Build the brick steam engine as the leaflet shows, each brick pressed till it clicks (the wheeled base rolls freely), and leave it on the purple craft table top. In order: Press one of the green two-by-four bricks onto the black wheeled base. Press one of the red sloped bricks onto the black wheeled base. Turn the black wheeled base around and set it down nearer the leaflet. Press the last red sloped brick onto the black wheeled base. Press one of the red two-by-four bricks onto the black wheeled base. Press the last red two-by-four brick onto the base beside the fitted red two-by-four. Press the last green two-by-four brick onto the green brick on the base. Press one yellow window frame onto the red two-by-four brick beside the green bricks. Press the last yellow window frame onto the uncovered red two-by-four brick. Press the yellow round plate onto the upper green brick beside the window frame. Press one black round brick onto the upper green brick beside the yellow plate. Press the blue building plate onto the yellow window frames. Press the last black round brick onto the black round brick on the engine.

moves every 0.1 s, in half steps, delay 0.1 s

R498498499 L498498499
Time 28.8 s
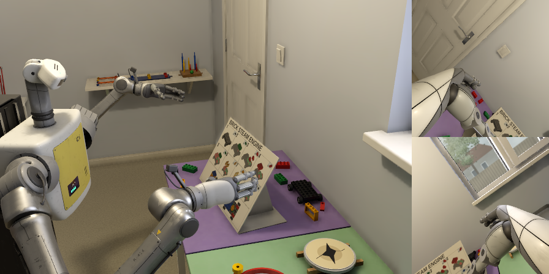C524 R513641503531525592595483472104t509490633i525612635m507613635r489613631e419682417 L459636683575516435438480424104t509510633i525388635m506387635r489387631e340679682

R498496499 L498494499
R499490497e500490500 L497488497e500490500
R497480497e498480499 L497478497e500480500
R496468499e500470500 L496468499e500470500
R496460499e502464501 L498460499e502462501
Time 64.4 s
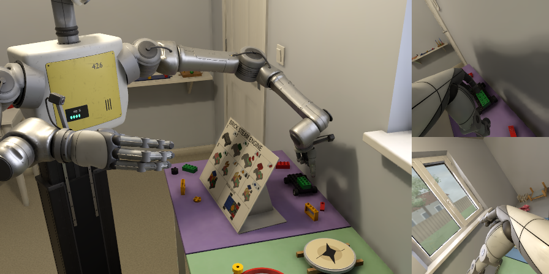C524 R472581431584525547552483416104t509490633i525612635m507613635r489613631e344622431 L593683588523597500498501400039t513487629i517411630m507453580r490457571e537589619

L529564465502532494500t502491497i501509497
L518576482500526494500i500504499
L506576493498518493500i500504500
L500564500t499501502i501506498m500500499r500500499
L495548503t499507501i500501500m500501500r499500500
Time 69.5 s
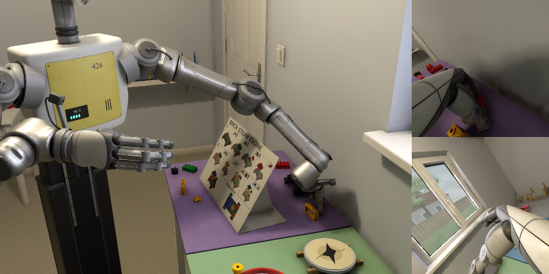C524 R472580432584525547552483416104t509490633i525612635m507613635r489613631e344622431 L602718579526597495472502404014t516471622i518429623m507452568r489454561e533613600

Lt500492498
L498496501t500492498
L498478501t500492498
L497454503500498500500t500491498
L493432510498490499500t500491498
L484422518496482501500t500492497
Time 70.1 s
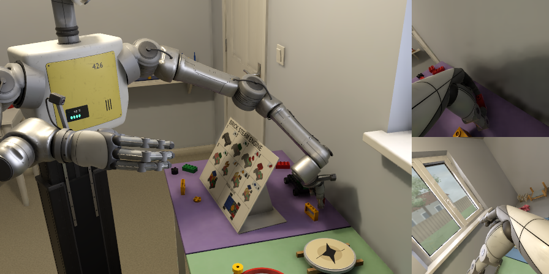C524 R472581432584525547552483416104t509490633i525612635m507613635r489613631e344622431 L602712579526597495473502404014t516470623i518429623m507451567r489453560e534610603

L476424533496476501500t500492497
L468434545496472501500t500492497
L459454557495470503500t500492497
L452474565493470502500t500492497
L451492569494470500500t500492497
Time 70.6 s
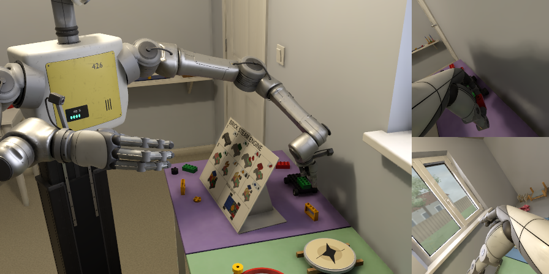C524 R472581432584525547552483416104t509490633i525612635m507613635r489613631e344622431 L594696590527596496497497400014t516470622i518429623m507451567r489453560e536597617

L453508570494472500500t500492498
L462526554496474501500t500492498
L473540536496478501500t500492498
L484544518498488501500t500492497
L494536507t500492497
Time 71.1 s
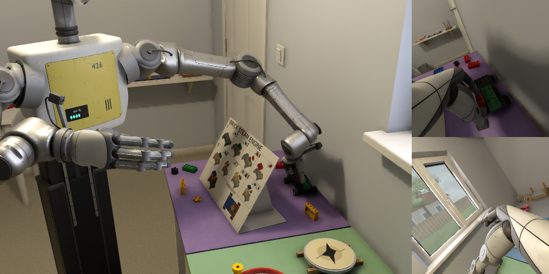C524 R472580432584525547552483416104t509490633i525612635m507613635r489613631e344622431 L585702604528596498519492402014t516470622i518429623m507451567r489453560e533596627

L496520501t500492497
Lt499492498
Lt499492498
Lt499492498
L498498499t499492497
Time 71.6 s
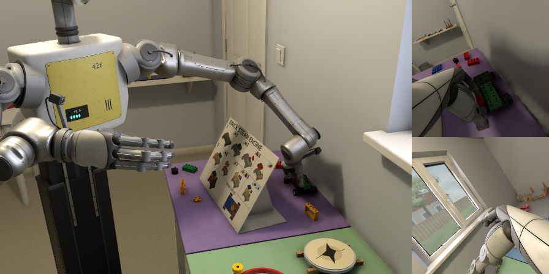C524 R472580432584525547552483416104t509490633i525612635m507613635r489613631e344622431 L585706604527596498519492402014t516470622i518429623m507451567r489453560e532600626

Lt499492497
L500500500496496499500t499492497
L502502501490488497500t499492497
L503506503490486497500t499492497
L501506502t499492498
L498504499t499492498
